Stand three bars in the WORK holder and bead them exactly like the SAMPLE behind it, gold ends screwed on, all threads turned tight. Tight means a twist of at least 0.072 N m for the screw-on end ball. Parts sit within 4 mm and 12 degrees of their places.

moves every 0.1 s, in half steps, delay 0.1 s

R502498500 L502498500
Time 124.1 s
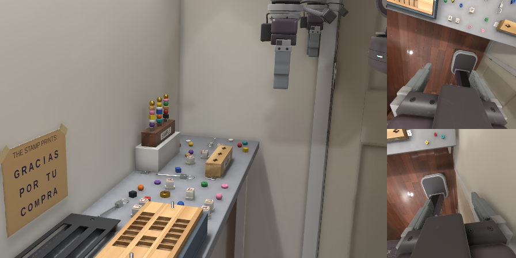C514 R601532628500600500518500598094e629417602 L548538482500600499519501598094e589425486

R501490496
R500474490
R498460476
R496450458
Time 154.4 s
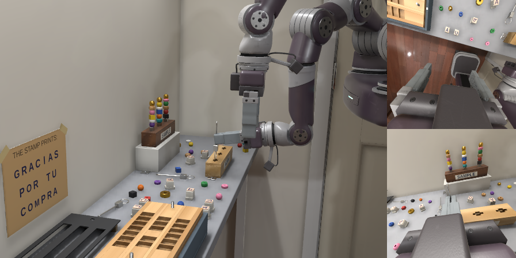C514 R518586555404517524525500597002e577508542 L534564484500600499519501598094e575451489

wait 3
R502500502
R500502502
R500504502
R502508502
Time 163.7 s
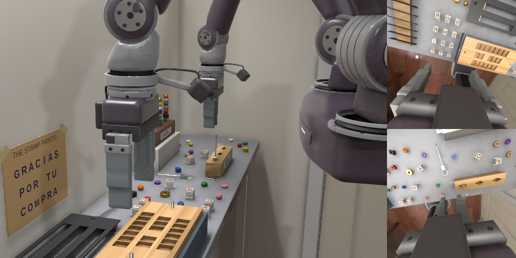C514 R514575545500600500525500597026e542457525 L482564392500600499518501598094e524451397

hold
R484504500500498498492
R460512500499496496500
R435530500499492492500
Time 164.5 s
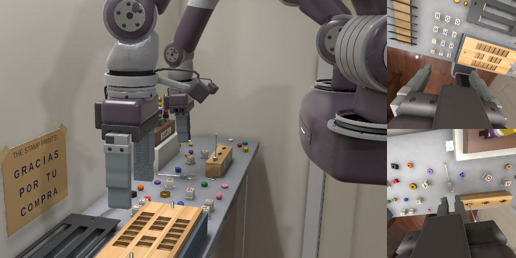C514 R495588545508600498517500599018e527471526 L482564392500600499518501598094e524451397

R482556501
R494538499
R500522498
R502512500
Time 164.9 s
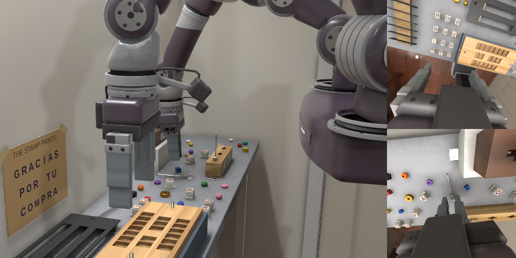C514 R491599545509600498515500599018e520484528 L483564392500600499518501598094e524451397

R500506500
R500502500500500500500
hold
hold
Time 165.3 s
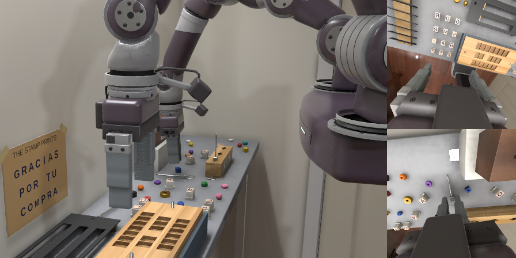C514 R491600545509600498515500599018e520485528 L483564392500600499518501598094e524451397

hold
R500510498
R498522498500502500500
R498534498
R498540500
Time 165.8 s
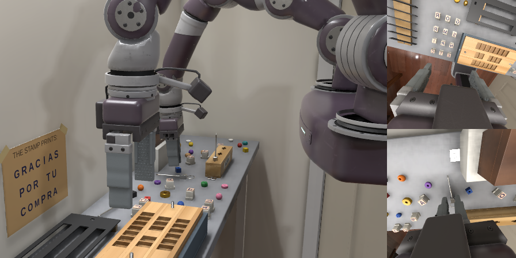C514 R490603545509600498516500599018e519488528 L483564392500600499518501598094e524451397

R500532500
R502520500
R502512500
R502508500
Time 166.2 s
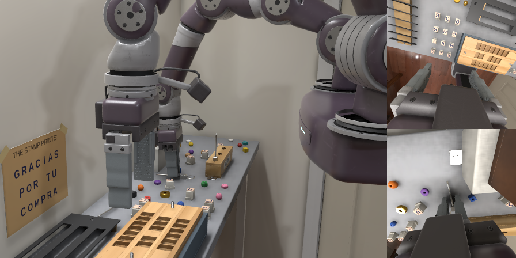C514 R490610545509600498516500599018e517494529 L483564392500600499518501598094e524451397

R502506498
hold
hold
R500500500500502500500
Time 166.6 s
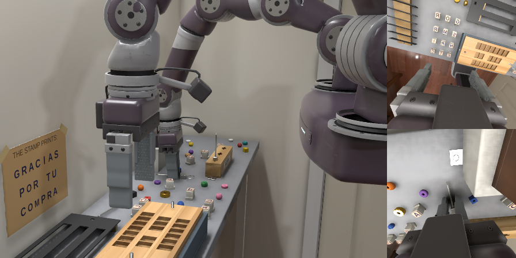C514 R490612545509600498516500599018e517495529 L483564392500600499518501598094e524451397

R500500500500502502482
hold
R502500500500500500500
hold
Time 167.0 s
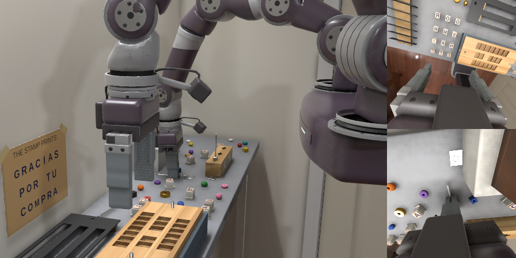C514 R490612545508600499517500599002e517495529 L483564392500600499518501598094e524451397

hold
hold
R502478500
R502454500
R505426503503500504500
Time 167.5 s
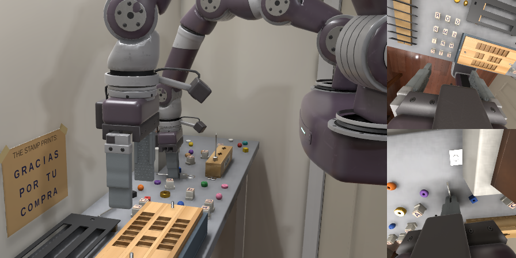C514 R490610545508600499517500599002e517494529 L483564392500600499518501598094e524451397

R511404506503500508500
R520394511504502514500
R526398514507502521500
R534408521514502526500
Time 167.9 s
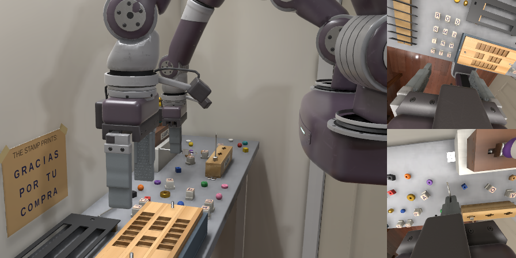C514 R493588547499600502518498598002e528470526 L483564392500600499518501598094e524451397

R538420524516502528500
R538436526518502528500
R541450530522502527500
R541460530522502527500
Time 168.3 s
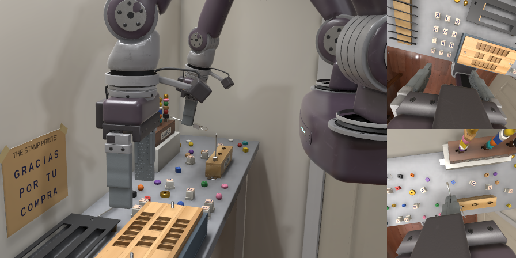C514 R500572553478596516521489597002e543456523 L483564392500600499518501598094e524451397

R543466528519502529500
R545474529509500533500
R545482527501498534500
R546490525495496535500
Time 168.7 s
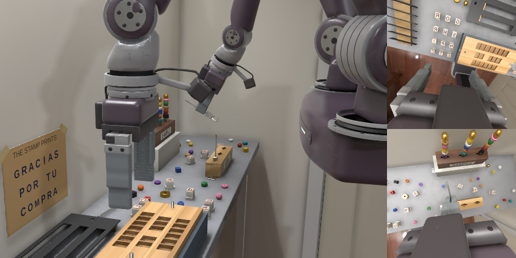C514 R509566558459587526524483595002e551452525 L483564392500600499518501598094e524451397

R548498523491496536500
R548508523493496535500
R548520523498496537500
R548538525500498536500
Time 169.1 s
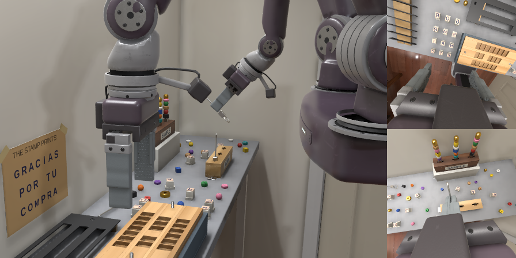C514 R519566564437575521525494597002e562456539 L483564392500600499518501598094e524451397

R544554524501500534500
R533560515502500524500
R520556509502502514500
R510540502
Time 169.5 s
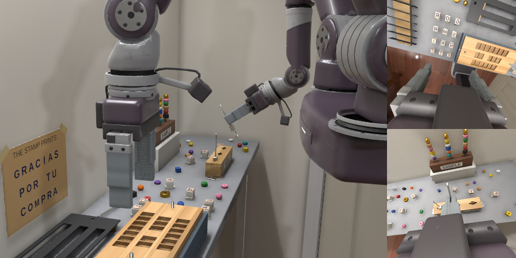C514 R528577569420557520524500597002e575476558 L483564392500600499518501598094e524451397

R504524497
R502514498502500500500
R502510498
R502508500
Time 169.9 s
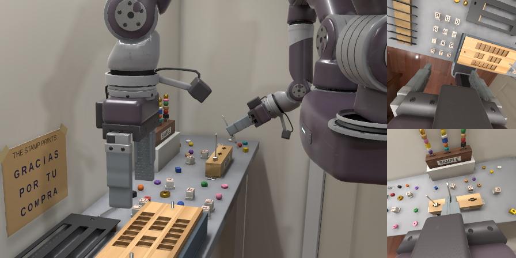C514 R529584570419555521525500597002e576484562 L483564392500600499518501598094e524451397

R502504500
R502502498
hold
hold
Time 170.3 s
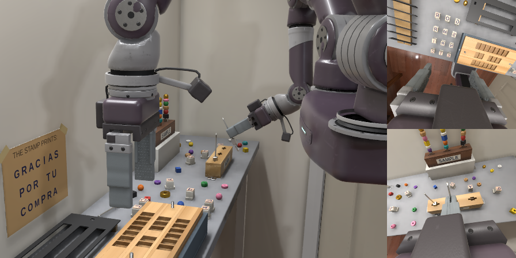C514 R529586570419555521525500597002e576486562 L483564392500600499518501598094e524451397

hold
hold
R496496501502500510500
R490492502505500519500
R486490502508500527500
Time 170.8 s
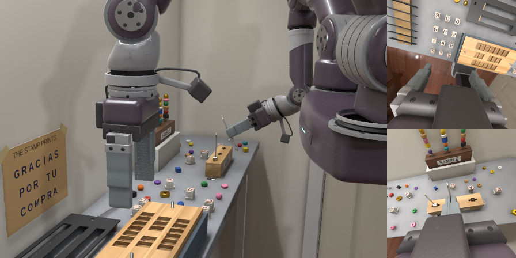C514 R528586570417551521525500597002e577487563 L483564392500600499518501598094e524451397

R484492502509502533500
R484492504509502535500
R486494504509500533500
R488494502507500533500
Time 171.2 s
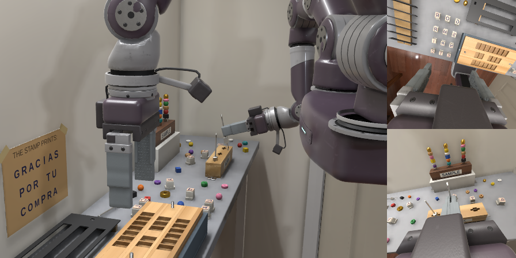C514 R525584571407528524525499597002e578499566 L483564392500600499518501598094e524451397

R490496500507502529500
R494500499505502521500
R496504499504500512500
R500506498
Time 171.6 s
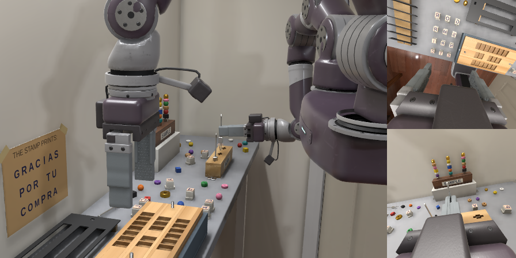C514 R522584571404509525525500597002e578511567 L483564392500600499518501598094e524451397

R502504500500500502500
R502502498
hold
hold
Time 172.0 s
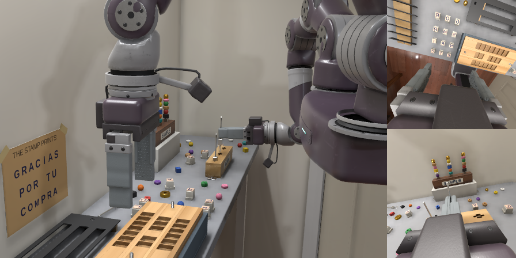C514 R522586571404508525525500597002e578514567 L483564392500600499518501598094e524451397

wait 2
R502500500
R502502500
R502506500500500498500
R502508500
R502508498
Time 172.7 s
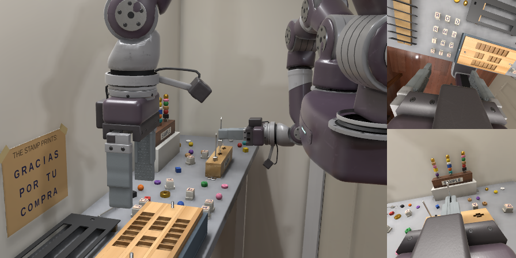C514 R522587572404508525525500597002e578515567 L483564392500600499518501598094e524451397

R502508498
R502510498
R502510498
R500508498
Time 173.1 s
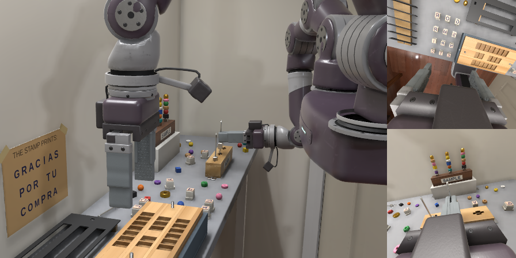C514 R522589572404508525525500597002e578517567 L483564392500600499518501598094e524451397

R500508498
R502510498
R502510498
R502508498
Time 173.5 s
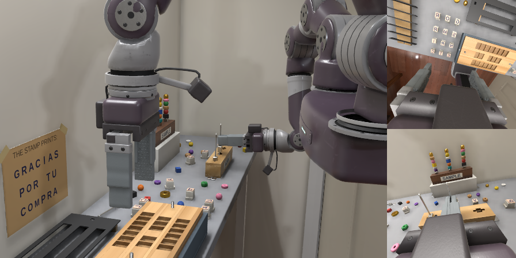C514 R522592571404508525525500597002e578519567 L483564392500600499518501598094e524451397

R502508498
R502510500
R502508500
R502504498
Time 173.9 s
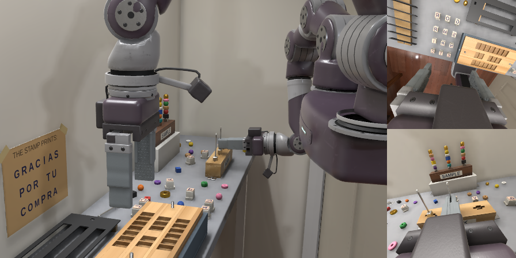C514 R522594572404508525525500597002e578522567 L483564392500600499518501598094e524451397

hold
hold
R500500498500500500516
hold
